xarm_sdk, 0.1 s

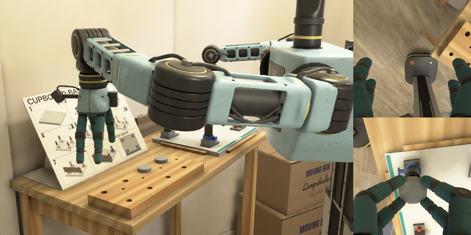R 257 -531 111, 0 0 -100, 82 -58 0, 21, tips 19 -17 130, 19 20 130, -19 20 130, -19 -18 131. L 513 122 208, 0 0 -100, 0 -100 0, 112, tips 19 66 131, 19 -66 131, -19 -66 131, -19 66 131. Base. Camera 287 961 512, 6 -96 -27, -100 -6 0
right.set_servo_cartesian([256.9, -531.0, 111.0, 180.0, 0.0, 54.7])
right.set_gripper_position(158)
right.move_thumb(19.3, -17.1, 130.4)
right.move_index(18.6, 19.8, 130.2)
right.move_middle(-18.6, 19.7, 130.5)
right.move_ring(-18.6, -18.0, 130.7)
left.set_servo_cartesian([513.5, 122.1, 207.6, -179.9, 0.1, 0.0])
left.set_gripper_position(850)
left.move_thumb(18.6, 66.1, 131.0)
left.move_index(18.6, -66.1, 131.0)
left.move_middle(-18.6, -66.1, 131.0)
left.move_ring(-18.6, 66.1, 131.0)
base.move(0.0, 0.0, 0.0)

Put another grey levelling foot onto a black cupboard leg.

right.set_servo_cartesian([259.1, -526.5, 108.7, 180.0, -0.1, 54.7])
right.set_gripper_position(44)
right.move_thumb(18.3, -6.0, 126.3)
right.move_index(20.6, 1.9, 123.2)
right.move_middle(-16.6, 0.8, 122.5)
right.move_ring(-16.6, -0.9, 123.7)
left.set_servo_cartesian([513.2, 122.1, 207.7, -180.0, 0.1, 0.0])
base.move(0.0, -0.3, 0.0)
